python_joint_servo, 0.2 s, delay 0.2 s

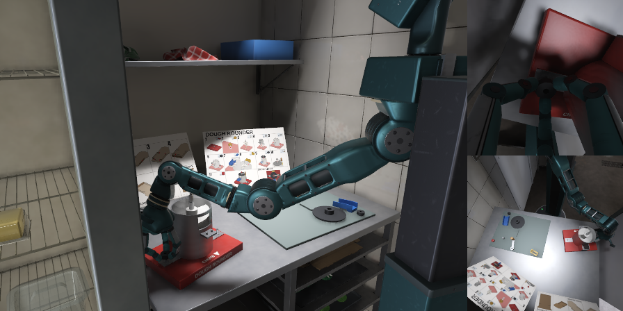R joints -63 52 58 23 -87 137, 317 524 66, 4 -13 -99, 33 -93 14, 23, tips 0 -20 152, 18 11 152, -17 10 152. Torso joints 617. Base. Camera -501 546 601, 92 -26 -29, -27 -96 -1
arm.servo_j([-1.096, 0.906, 1.011, 0.400, -1.516, 2.391])
arm.gripper.move(0.023)
arm.move_thumb(0.000, -0.020, 0.152)
arm.move_index(0.018, 0.011, 0.152)
arm.move_middle(-0.017, 0.010, 0.152)
torso.move(0.617)
base.move(0.000, 0.000, 0.000)

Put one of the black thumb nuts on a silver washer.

arm.servo_j([-1.096, 0.903, 0.994, 0.400, -1.497, 2.382])
arm.gripper.move(0.009)
arm.move_thumb(0.000, -0.012, 0.149)
arm.move_index(0.007, 0.002, 0.146)
arm.move_middle(-0.007, 0.006, 0.148)
